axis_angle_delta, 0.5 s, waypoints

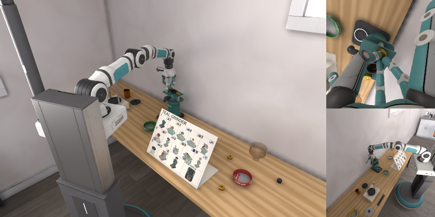R 805 -84 245, 0 0 -100, 50 -87 0, 7, tips 0 -11 147, 110 -35 132, 7 9 147, -8 9 147, -112 -37 130. Base. Camera -662 -685 983, 78 35 -51, 39 -92 -4

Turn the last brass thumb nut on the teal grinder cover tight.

position: 0.0 0.0 0.1; rotation: 0.00 0.00 1.00 60.0; gripper: 0.6; thumb: 0.0 0.0 0.0; index: 0.4 -0.1 -0.4; middle: 0.0 -0.1 0.0; ring: 0.1 0.0 0.0; little: -0.2 0.0 -0.2
base: 0.0 0.0 0.0
